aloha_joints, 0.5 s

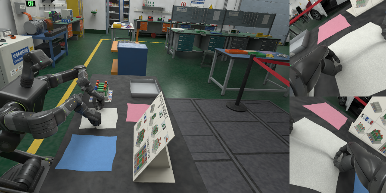R joints 129 39 -105 127 64 -70 98, 501 -69 812, 1 17 -98, 100 1 1, 0, tips 17 39 122, 21 53 122, 7 43 71, -9 41 63, -21 39 57. L joints 112 52 -86 130 61 -79 85, 499 129 814, 2 -17 -98, -100 -2 -1, 0, tips 16 -35 123, 16 -56 123, 7 -43 73, -10 -41 65, -21 -39 59. Torso joints 102. Base. Camera 658 -1079 1513, 13 89 -44, 99 -10 8
[1.962, 0.903, -1.494, 2.275, 1.072, -1.385, 1.489, 0.00, 0.016, -0.035, 0.123, 0.016, -0.056, 0.123, 0.007, -0.043, 0.073, -0.010, -0.041, 0.065, -0.021, -0.039, 0.059, 2.258, 0.679, -1.830, 2.213, 1.118, -1.220, 1.709, 0.00, 0.017, 0.039, 0.122, 0.021, 0.053, 0.122, 0.007, 0.043, 0.071, -0.009, 0.041, 0.063, -0.021, 0.039, 0.057, 0.102, 0.000, 0.000, 0.000]

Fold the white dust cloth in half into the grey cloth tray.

[1.956, 0.902, -1.498, 2.278, 1.057, -1.382, 1.495, 0.00, 0.017, -0.049, 0.119, 0.018, -0.045, 0.119, 0.006, -0.043, 0.070, -0.010, -0.041, 0.063, -0.020, -0.039, 0.055, 2.254, 0.677, -1.833, 2.213, 1.107, -1.219, 1.713, 0.00, 0.017, 0.052, 0.117, 0.019, 0.043, 0.118, 0.007, 0.043, 0.066, -0.010, 0.042, 0.058, -0.021, 0.041, 0.053, 0.101, 0.000, 0.000, 0.000]
